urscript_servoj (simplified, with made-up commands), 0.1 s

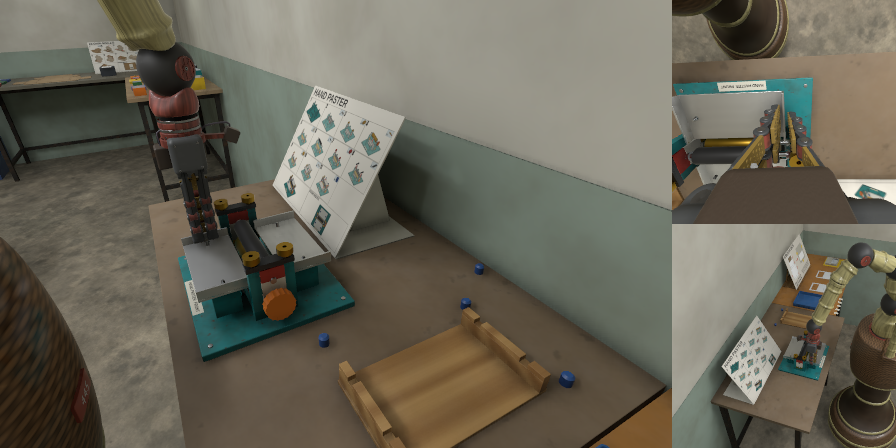R joints -40 10 45 103 -2 23 -143, 368 278 92, 0 -2 -100, -10 100 -2, 12. Torso joints 272. Base. Camera 388 -384 433, 30 82 -49, 93 -36 -3
servoj([-0.6969, 0.1678, 0.7870, 1.8048, -0.0432, 0.3936, -2.5004])
rq_move(232)
set_torso([0.272])
set_base([0.000, 0.000, 0.0000])

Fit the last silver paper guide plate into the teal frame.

servoj([-0.6715, 0.1096, 0.7649, 1.8464, -0.0404, 0.4333, -2.5242])
rq_move(201)
set_base([0.000, 0.000, -0.0002])
